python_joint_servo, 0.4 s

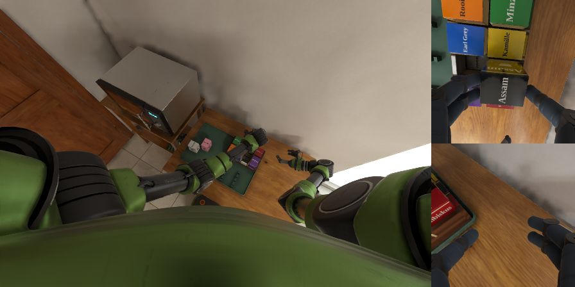R joints 51 9 62 47 -106 -5, 455 -403 104, 66 30 -69, 42 -91 0, 66, tips 0 -42 145, 12 41 146, -12 41 146. L joints -49 23 60 -20 -48 -148, 488 -202 148, 0 0 -100, 90 -43 0, 56, tips 0 37 145, 12 -36 146, -12 -36 147. Torso joints 795. Base. Head 5 66. Camera 93 2 1017, 40 4 -91, 9 -100 0
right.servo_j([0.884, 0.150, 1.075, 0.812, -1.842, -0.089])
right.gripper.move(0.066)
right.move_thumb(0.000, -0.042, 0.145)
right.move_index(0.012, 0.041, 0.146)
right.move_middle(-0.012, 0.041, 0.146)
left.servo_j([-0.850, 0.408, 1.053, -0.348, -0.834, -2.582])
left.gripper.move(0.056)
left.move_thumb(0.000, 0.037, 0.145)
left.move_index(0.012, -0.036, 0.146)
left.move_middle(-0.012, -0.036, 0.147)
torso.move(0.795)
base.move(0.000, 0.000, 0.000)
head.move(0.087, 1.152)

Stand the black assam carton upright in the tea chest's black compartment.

right.gripper.move(0.067)
right.move_middle(-0.012, 0.040, 0.146)
left.servo_j([-0.853, 0.413, 1.014, -0.370, -0.801, -2.559])
left.gripper.move(0.041)
left.move_thumb(0.000, 0.032, 0.145)
left.move_index(0.012, -0.031, 0.146)
left.move_middle(-0.012, -0.031, 0.146)
